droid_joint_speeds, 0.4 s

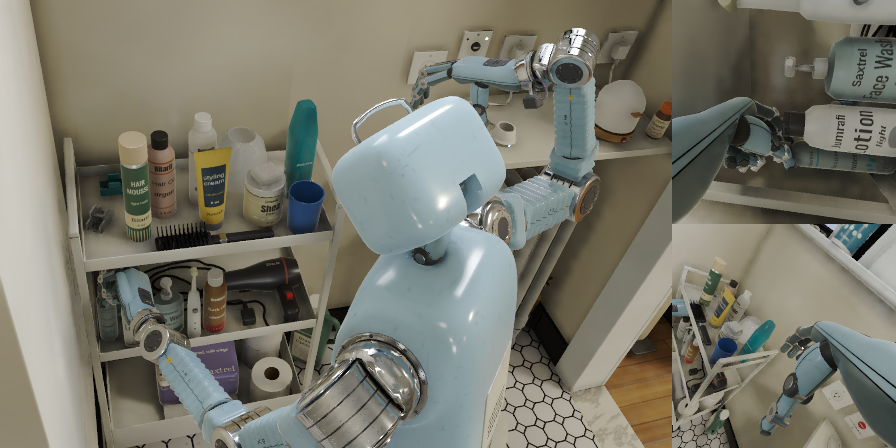R joints -23 64 115 130 -71 115 -158, 214 -427 1060, 0 0 -100, 99 -14 0, 108, tips 16 23 126, 25 155 127, 7 155 127, -11 156 122, -28 156 103. L joints 38 -2 -17 58 -47 -2 5, 709 -52 605, 74 27 -62, -54 79 -29, 24, tips 16 -70 127, 25 -109 127, 7 -111 127, -9 -62 66, -21 -61 58. Torso joints 241. Camera 2 623 1749, 25 -68 -69, -88 -46 14

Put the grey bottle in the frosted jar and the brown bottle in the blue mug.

[0.00, 0.00, 0.00, 0.00, 0.00, 0.00, 0.00, 0.00, 0.000, 0.000, 0.000, 0.000, 0.000, 0.000, 0.000, 0.000, 0.000, 0.000, 0.000, 0.000, 0.000, 0.000, 0.000, -0.10, 0.13, 0.06, 0.10, 0.07, 0.43, 0.06, 0.92, 0.000, 0.000, 0.000, 0.000, 0.000, 0.000, 0.000, 0.000, 0.000, -0.001, 0.001, -0.009, -0.003, -0.001, -0.009, 0.000]
